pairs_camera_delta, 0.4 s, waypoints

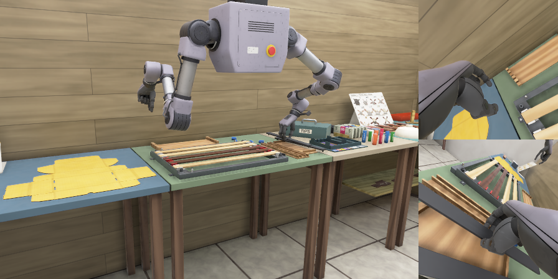R 465 -11 1862, 0 97 23, -89 11 -44, 23, tips 14 29 124, 22 67 125, 5 67 125, -12 42 57, -28 39 51. L -304 -157 1598, 0 97 23, 47 20 -86, 26, tips 15 -18 124, 23 -75 125, 5 -43 74, -11 -40 66, -27 -38 59. Base. Camera 462, 0 -98 -22

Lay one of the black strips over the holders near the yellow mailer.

R: position x=-83 y=-27 z=+14 rotation rx=-0.2 ry=+15.9 rz=+3.8 grip=-15 thumb thumb_x=+7 thumb_y=+41 thumb_z=-20 index index_x=-2 index_y=-24 index_z=-9 middle middle_x=+0 middle_y=-21 middle_z=-10 ring ring_x=+0 ring_y=+1 ring_z=-1 little little_x=+0 little_y=+0 little_z=+0 | L: position x=+0 y=+0 z=+0 grip=+1 thumb thumb_x=+0 thumb_y=+0 thumb_z=+0 index index_x=+0 index_y=+0 index_z=+0 middle middle_x=+0 middle_y=+0 middle_z=+0 ring ring_x=+0 ring_y=+0 ring_z=+0 little little_x=+0 little_y=+0 little_z=+0 | base forward=+0 left=+0 turn_left=+0.0
